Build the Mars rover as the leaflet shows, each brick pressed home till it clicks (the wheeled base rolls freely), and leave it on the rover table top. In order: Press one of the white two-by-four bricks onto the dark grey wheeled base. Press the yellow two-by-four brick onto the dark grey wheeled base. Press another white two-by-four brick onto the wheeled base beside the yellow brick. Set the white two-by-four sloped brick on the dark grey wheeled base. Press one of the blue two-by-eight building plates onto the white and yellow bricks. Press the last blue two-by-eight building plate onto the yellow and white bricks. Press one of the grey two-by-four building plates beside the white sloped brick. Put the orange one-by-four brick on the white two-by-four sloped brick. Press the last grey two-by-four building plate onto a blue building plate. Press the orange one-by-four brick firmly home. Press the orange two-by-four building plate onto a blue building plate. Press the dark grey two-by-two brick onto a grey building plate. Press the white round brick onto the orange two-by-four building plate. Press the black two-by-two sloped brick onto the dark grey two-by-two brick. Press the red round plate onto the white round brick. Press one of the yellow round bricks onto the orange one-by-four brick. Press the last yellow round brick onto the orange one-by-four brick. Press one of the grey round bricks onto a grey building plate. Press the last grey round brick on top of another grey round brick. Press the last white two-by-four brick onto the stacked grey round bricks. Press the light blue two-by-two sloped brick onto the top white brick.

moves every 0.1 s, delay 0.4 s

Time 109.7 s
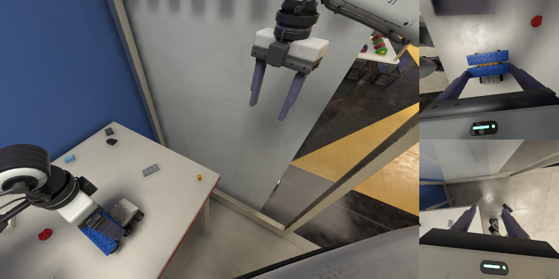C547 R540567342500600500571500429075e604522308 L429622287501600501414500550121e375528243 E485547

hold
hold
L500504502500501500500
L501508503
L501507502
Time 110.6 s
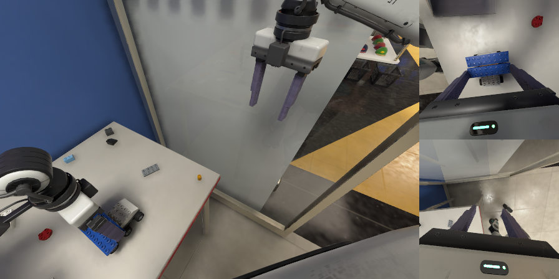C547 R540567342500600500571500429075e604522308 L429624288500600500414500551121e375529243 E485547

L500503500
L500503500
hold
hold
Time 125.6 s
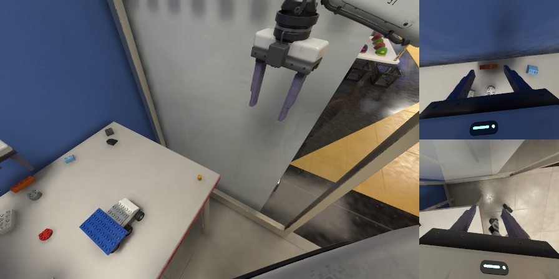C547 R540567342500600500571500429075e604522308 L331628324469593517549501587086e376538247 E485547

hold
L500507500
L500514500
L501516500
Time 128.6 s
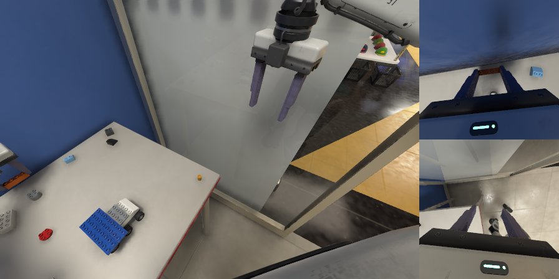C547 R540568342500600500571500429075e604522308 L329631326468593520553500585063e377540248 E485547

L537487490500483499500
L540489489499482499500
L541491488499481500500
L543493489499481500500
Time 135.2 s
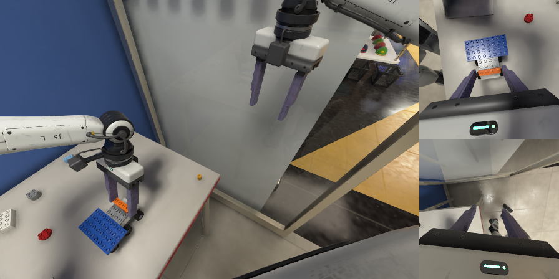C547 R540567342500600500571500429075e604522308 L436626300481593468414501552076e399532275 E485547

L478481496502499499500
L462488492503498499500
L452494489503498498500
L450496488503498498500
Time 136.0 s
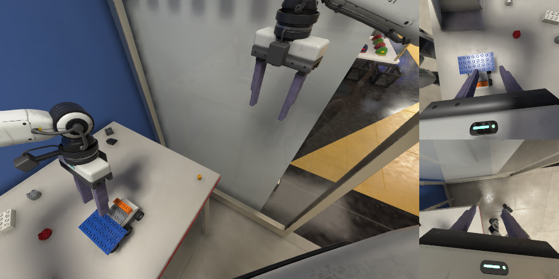C547 R540567342500600500571500429075e604522308 L419618296484595472413500549061e387527263 E485547

L454499479503498498500
L454499477503498498500
L455499475503498499500
L457500473503498500500
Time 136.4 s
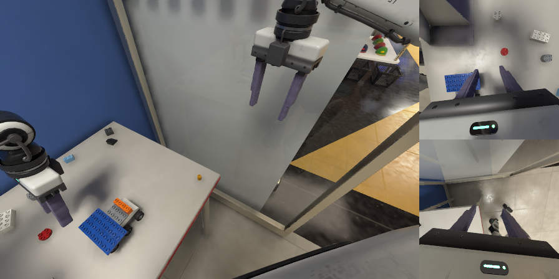C547 R540567342500600500571500429075e604522308 L398617289487596476412500547061e375527244 E485547

L458500471503498499500
L459500469503498499500
L461500467503498499500
L463501466503498499500
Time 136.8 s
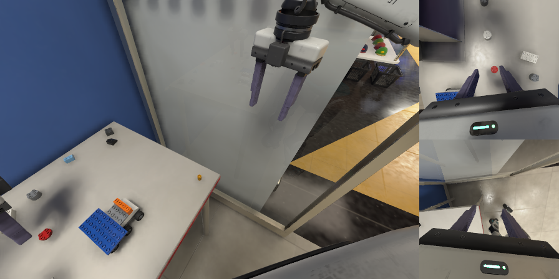C547 R540567342500600500571500429075e604522308 L378617278491598480410500544061e369530223 E485547

L465502463503498499500
L467503461503498499500
L468505460503498499500
L471506459503498499500e514515466
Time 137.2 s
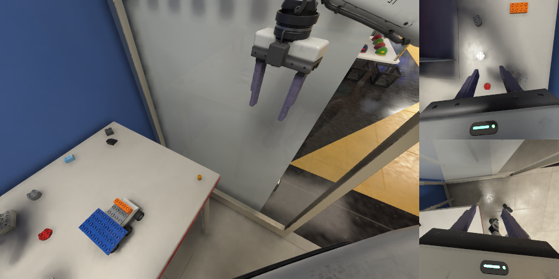C547 R540567342500600500571500429075e604522308 L360617264494599485409500542061e369535203 E485547

L473507457503498499500e516516467
L475509457503499499500e516514471
L477511456503499500500e516511474
L480512455503498500500e517510475
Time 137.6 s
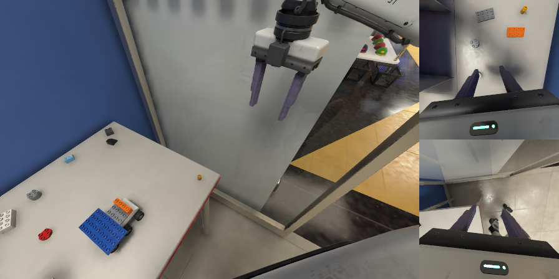C547 R540567342500600500571500429075e604522308 L346618247496599490408500539061e373541185 E485547

L482514456503498499500e516509479
L485516459502498499500e514508483
L488515466502498499500e512507487
L492513473
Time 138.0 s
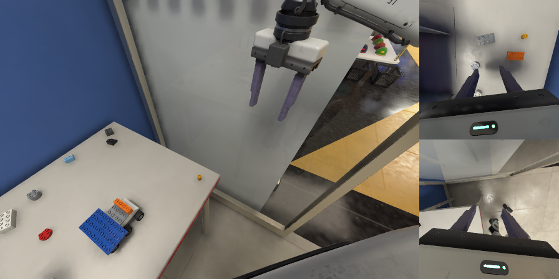C547 R540568342500600500571500429075e604522308 L336623228498600496407500537061e380547172 E485547

L496508485501499500500
hold
hold
hold
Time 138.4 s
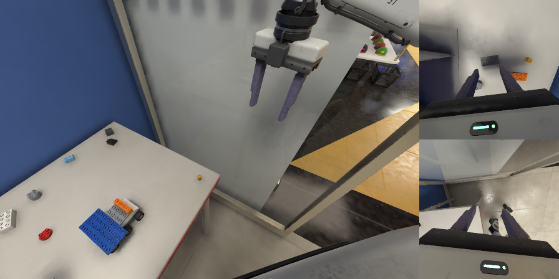C547 R540568342500600500571500429075e604522308 L330629211500600500406500534061e386551164 E485547

hold
L499500500
hold
L500500500
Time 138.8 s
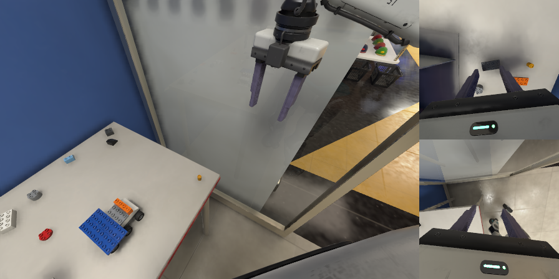C547 R540568342500600500571500429075e604522308 L329631209500600500406500534061e388552163 E485547

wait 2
L498506500
L497513499500499500500
L496516499
L496516499500499500500
L498514500
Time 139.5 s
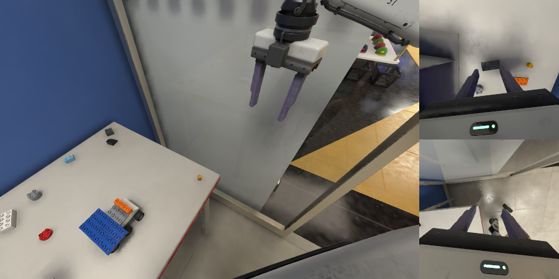C547 R540568342500600500571500429075e604522308 L329631209500600500406500534061e388551163 E485547

L499512500
L500507500e502506500
Le502504499
hold
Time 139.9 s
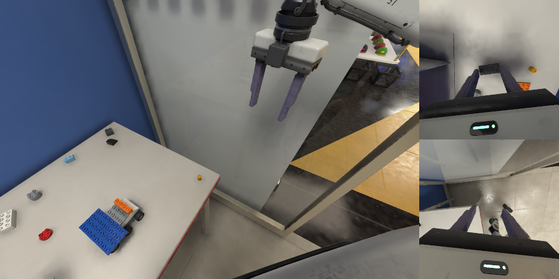C547 R540568342500600500571500429075e604522308 L327638208500600500405501532061e386552165 E485547

L500501500
hold
L500500500
L500499500500499500460
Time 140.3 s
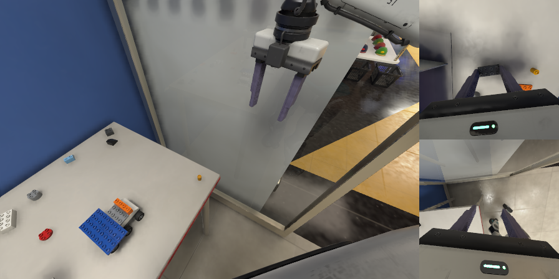C547 R540568342500600500571500429075e604522308 L327640208500600500405500532061e386553166 E485547

L500499501500499500460
L500499500500500500460
L500500500
L500500500500500500490
L500500500500500500490
L500499500500500500490
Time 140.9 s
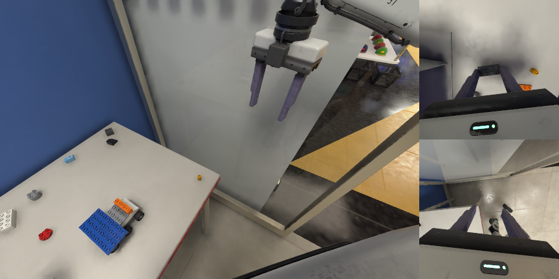C547 R540568342500600500571500429075e604522308 L327640209500600500405500531057e386553166 E485547

L500493500
L500487500
L500483500
L500484500
L500491500
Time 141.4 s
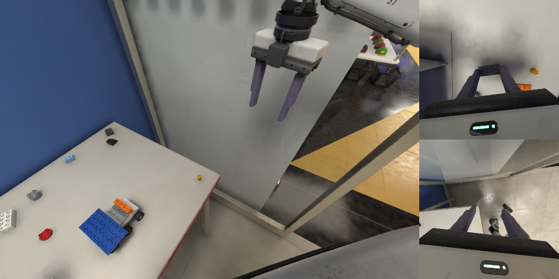C547 R540568342500600500571500429075e604522308 L327639208500600500405500532057e386553166 E485547

hold
hold
L502492512500501500500e498501503
L505484525500502500500e494498507
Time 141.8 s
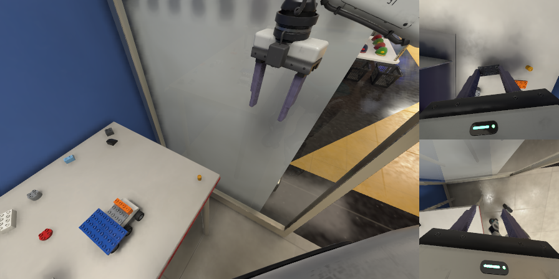C547 R540568342500600500571500429075e604522308 L327633208500600500405500532057e386551164 E485547

L508480535500502500500e490496512
L512481542500502500500e488495515
L517483546500502500500e487493517
L523487547500503500500e487493518
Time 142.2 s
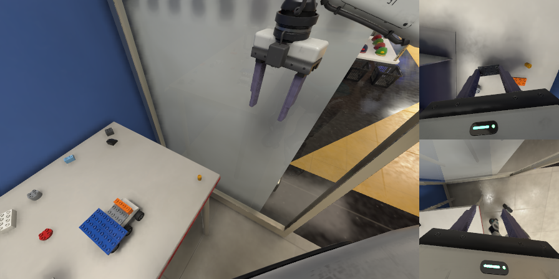C547 R540568342500600500571500429075e604522308 L328630212500600500405500533057e386551165 E485547

L528490546e488493518
L532493544501503499500e489493518
L536495541501503499500e490494518
L539497538500503500500
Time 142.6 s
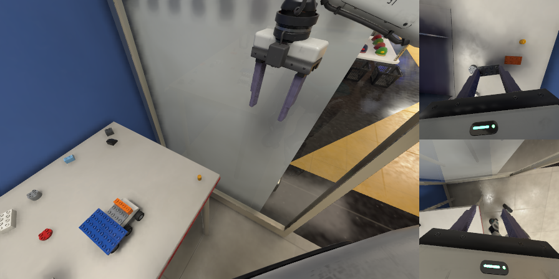C547 R540568342500600500571500429075e604522308 L334622230499600499407500536057e381549171 E485547

L542499535500503500500
L545499532
L547500529501502499500
L548500526501503499500
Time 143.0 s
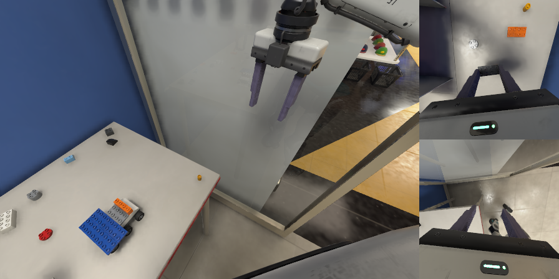C547 R540567342500600500571500429075e604522308 L349620249499600500408500539057e376545179 E485547

L549500524500503499500
L550500522500503499500
L551500520
L552500518501502499500
